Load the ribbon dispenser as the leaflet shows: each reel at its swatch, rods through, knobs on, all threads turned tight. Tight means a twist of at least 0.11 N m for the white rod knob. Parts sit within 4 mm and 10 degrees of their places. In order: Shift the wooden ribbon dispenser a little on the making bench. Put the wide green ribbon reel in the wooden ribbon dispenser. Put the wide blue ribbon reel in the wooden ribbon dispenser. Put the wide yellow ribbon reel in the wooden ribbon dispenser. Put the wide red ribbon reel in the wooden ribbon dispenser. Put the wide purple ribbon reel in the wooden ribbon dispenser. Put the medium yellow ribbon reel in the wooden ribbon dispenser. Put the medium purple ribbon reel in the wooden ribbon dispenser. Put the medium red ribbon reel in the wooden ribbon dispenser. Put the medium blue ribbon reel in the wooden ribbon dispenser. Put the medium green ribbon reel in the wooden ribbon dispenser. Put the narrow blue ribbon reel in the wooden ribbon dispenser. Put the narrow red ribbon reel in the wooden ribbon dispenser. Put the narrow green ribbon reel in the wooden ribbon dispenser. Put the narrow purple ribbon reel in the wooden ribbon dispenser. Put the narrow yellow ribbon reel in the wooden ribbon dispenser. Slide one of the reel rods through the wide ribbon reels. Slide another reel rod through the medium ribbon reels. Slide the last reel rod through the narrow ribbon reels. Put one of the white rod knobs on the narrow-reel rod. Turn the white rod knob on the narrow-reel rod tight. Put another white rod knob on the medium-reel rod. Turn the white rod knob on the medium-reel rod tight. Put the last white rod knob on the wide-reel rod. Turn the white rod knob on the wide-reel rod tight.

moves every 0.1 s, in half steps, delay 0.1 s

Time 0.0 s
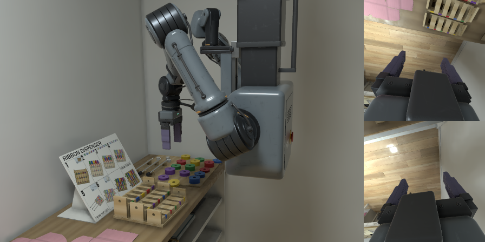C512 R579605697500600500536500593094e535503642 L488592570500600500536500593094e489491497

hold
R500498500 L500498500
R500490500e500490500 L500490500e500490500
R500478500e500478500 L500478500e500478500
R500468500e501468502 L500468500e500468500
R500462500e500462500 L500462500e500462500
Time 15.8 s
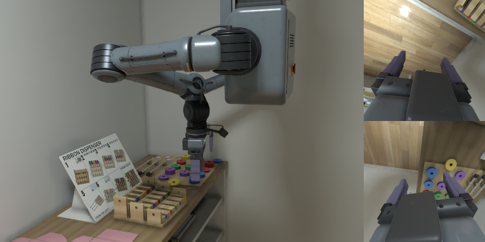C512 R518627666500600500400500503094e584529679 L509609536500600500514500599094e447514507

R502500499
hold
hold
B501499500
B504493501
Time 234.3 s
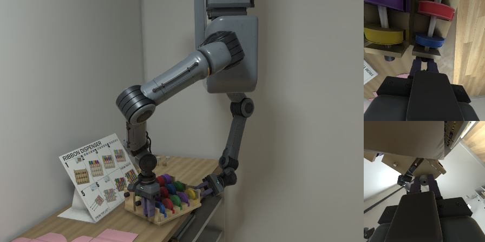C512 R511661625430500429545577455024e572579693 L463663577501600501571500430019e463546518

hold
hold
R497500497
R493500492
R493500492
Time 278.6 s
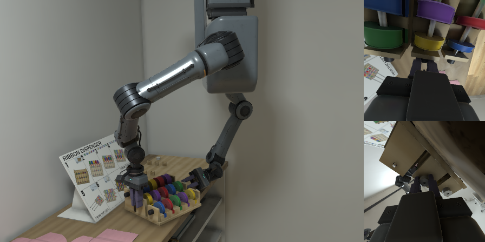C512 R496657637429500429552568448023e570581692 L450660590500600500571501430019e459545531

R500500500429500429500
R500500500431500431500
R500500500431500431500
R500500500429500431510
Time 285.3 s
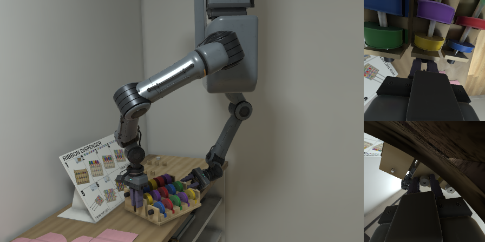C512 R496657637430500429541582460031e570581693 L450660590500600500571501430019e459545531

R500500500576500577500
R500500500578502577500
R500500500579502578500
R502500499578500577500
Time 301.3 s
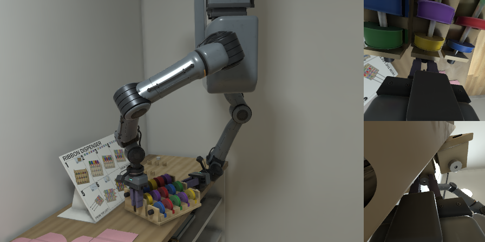C512 R496657637430500429570480431023e568584684 L450660590500600500571501430019e459545531

hold
hold
R500500500500500500490
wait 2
R500500500468500470500
R500500500440500442500
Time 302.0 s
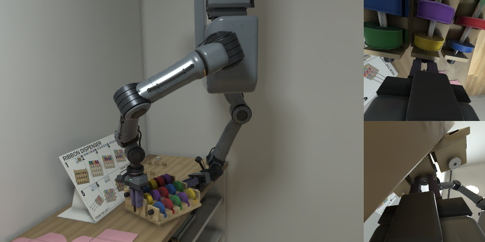C512 R496657637430500429568474432023e567584683 L450660590500600500571501430019e459545531

R499502498446500446500
R499500498467500466490
R499500498483500483500
hold
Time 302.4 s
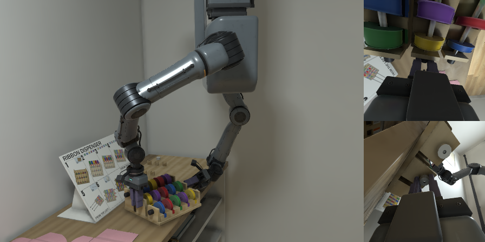C512 R496657637429500429553433447024e566585680 L450660590500600500571501430019e459545531

hold
hold
hold
hold
R501500497500500500510
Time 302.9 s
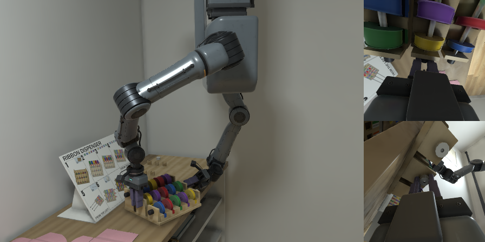C512 R496657637429500429552432449024e566585681 L450660590500600500571501430019e459545531

R501500497500500500508
R500500500
hold
R500500500517500517500
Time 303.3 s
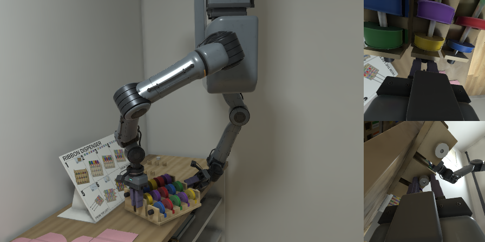C512 R496657637429500429552432449032e566585680 L450660590500600500571501430019e459545531

R500500500550500549500
R500500500571500571500
R501500502576500577500
R502500499576500577500
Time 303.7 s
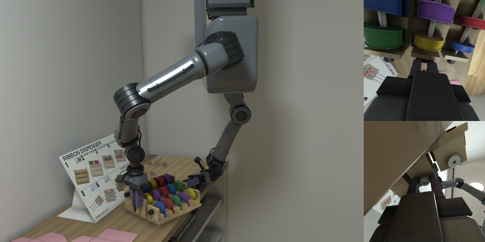C512 R496657637429499429571490430032e568584684 L450660590500600500571501430019e459545531

R500500500578500577500
R500500500577500575500
R500500500576500577500
R502500499576500577468
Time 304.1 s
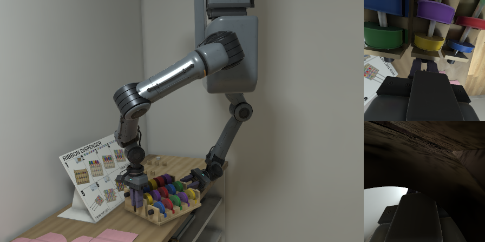C512 R496657637430500429553567447032e569582690 L450660590500600500571501430019e459545531

R500500500578500577500
R502500499561500560483
R500500500528500527500
R500502500507500506500
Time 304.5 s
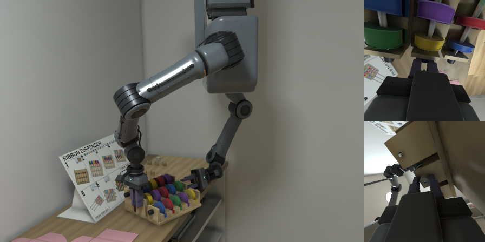C512 R496657637430500429517597483023e570580694 L450660590500600501571501430019e459545531

hold
R500498500483500483500e500500500
R500498500451500453500
R500498500429500431490
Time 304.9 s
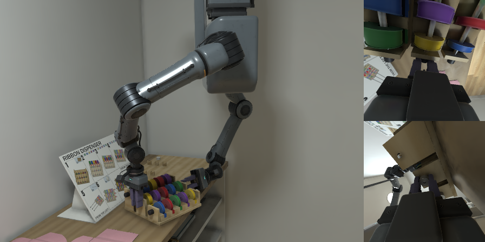C512 R496658637430500429532589468024e570581693 L450660590500600501571501430019e459545531

R500498500424500423490
R500498500435500433500
R500500500456500455500
R500500500476500477500
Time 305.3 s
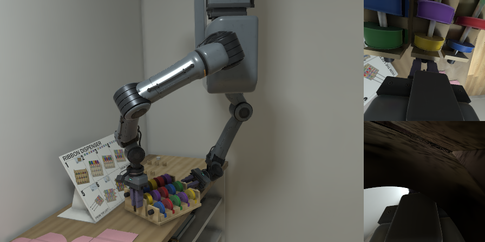C512 R496657637430500429564542436023e569582688 L450660590500600501571501430019e459545531

hold
hold
R500500500499500498500
hold
hold
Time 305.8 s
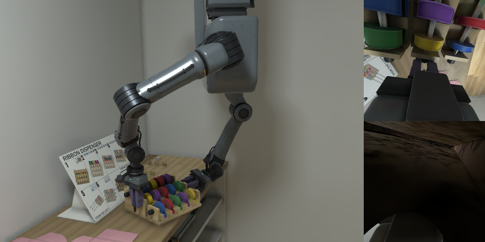C512 R496657637430500429566538435023e569582688 L450660590500600501571501430019e459545531

R500500500499500498510 L500502500498500501517
hold
hold
hold
L500500500
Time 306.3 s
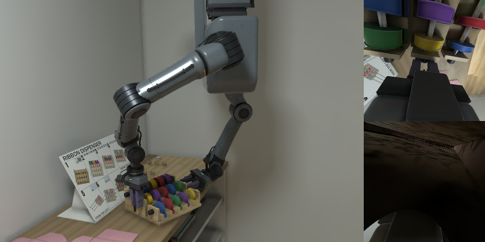C512 R496657637430500429566538435033e569582688 L450660590500600500571500430035e459545532

hold
R504500505503500497500
R514500514508500493500
R528490527513498488500
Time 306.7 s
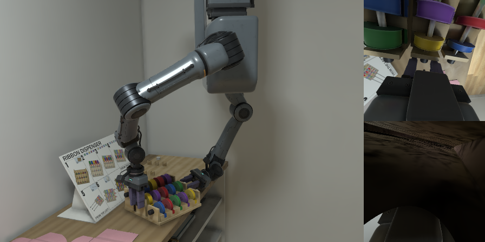C512 R497657638430502429567537435033e572581688 L450660590499600500571500430036e459545532

R539470538519498484500
R534460553525498481500
R517464569524498480500e568438514
R492478583524498480509 L498494501
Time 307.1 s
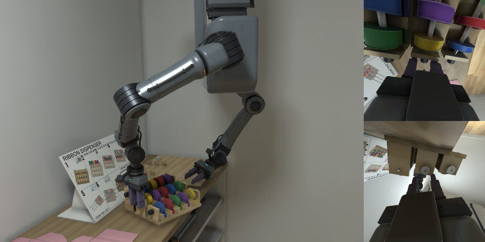C512 R504651647432522430572538442033e589568688 L450660590500600500571500430036e459545532

R474492592522498480500 L497482499
R467502595522498480500 L495468498e491476493
R464506598525498481500 L489456500
R465506600525498481500 L479454513
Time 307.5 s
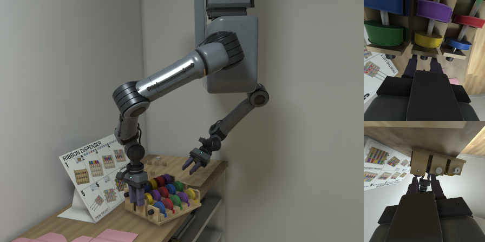C512 R499650668439545435579536451042e590564697 L449655590499600500571500430036e457541530

R465504600522498480500 L466462529
R465504600524498480500 L454468546
R462504599524498480500 L447474556
R466506598524498480500 L454486546
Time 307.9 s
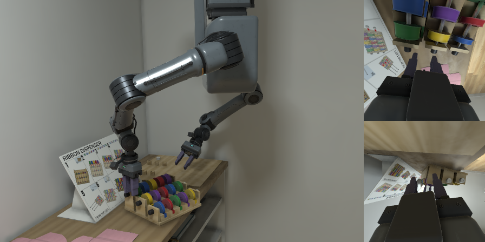C512 R491651690448564444585532458042e583563709 L441647597499600500571500430036e454537538

R464506598524498480500 L473504528
R466506598524498480500 L489512511
R467504600524496480500
R465504600524496480500 L498500501
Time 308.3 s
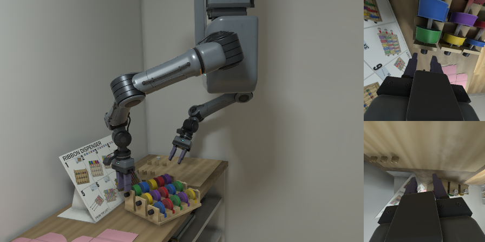C512 R483652711460581456590525465042e571562723 L436647603500600500571500430036e454538543

R464506598524498480500
R466506598524498480500
R466504598524498480500e420478553
R466504598524498480500
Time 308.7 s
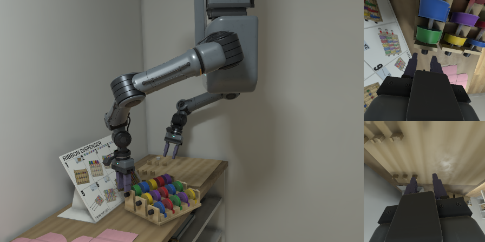C512 R475653733475592471594517471042e555558735 L436647603499600500571500430036e454538543

R465504600526498479500
R466506598524498480500
R465506596522498480500
R470508587521498483500
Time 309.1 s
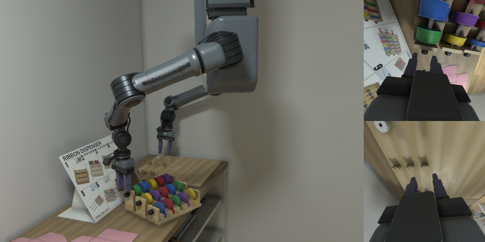C512 R468654755490599488596507474042e535555741 L436647603499600500571500430036e454538543

R474510579518498486500
R480516568511498489500
R483520559506498493500
R486524551
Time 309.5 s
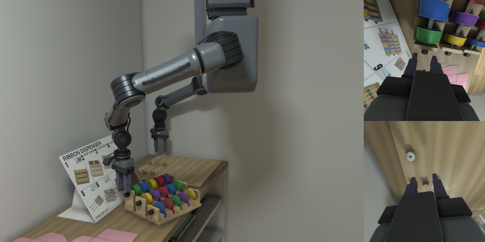C512 R462657772499600498597500476042e518555740 L436647603499600500571500430036e454538543

R486526546502500499500
R488524539
R491516527503500501500
R495510515
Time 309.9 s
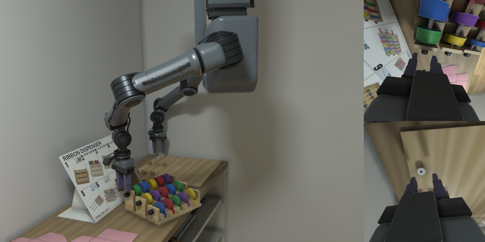C512 R460662781500600499597500476042e503554736 L435647603499600500571500430036e454538543

R500508506
hold
R501500502
hold
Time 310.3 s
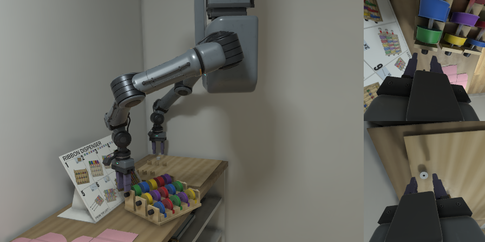C512 R459663783500600500597500476042e500554735 L436647603499600500571500430036e454538543

R498500501
hold
hold
R499506507 L500508500502502499500
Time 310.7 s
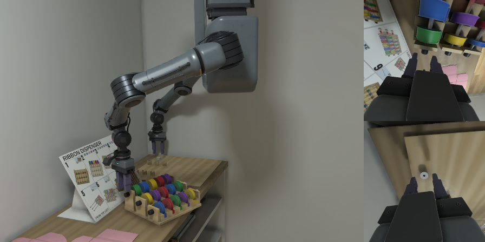C512 R459663783500600500597500476042e500554735 L436647603499600500571500430036e454538543

R497516503 L498518501
R493524494 L498526501
R501530497 L503528501
R499530496 L505528502
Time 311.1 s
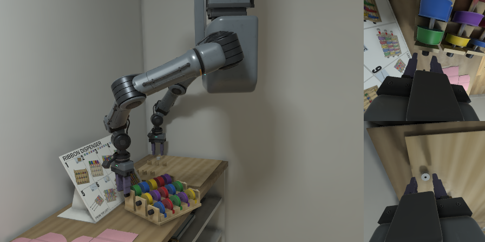C512 R458667783499600500597500476042e494554732 L435651603500600500571500429036e455541545

R499524498500500500460e518524491 L501522504500500500464
R500516500500500500460e516522491 L503516503
R503510503502500499460e510514494 L503510501
Re505508496
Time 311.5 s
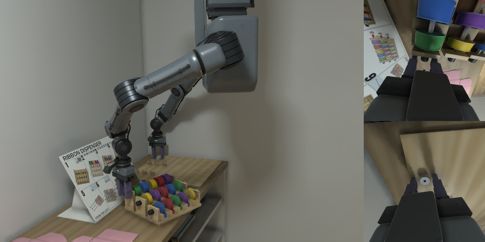C512 R459671783500600499597500476042e497558730 L436656603500600500570500429031e456543546

hold
R498500501500500500465
R500500500 L500500500
hold
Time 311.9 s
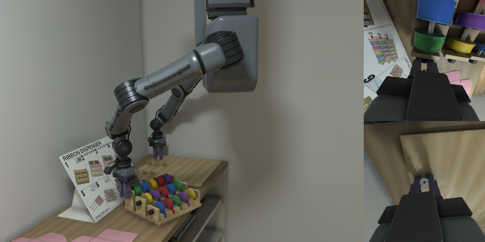C512 R459671783500600500597500476024e497558730 L436656603500600500570500429019e456543546

hold
hold
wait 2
R499480503e522508506 L501500502
R499458498498500505500e553518513
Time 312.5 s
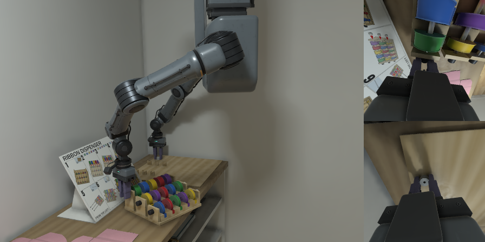C512 R458670783500600500597500476024e499559731 L436656603500600500570500429019e456543547

R507440480490498513500
R515434455483494522500
R524450430478494526500
R529474411476494527500
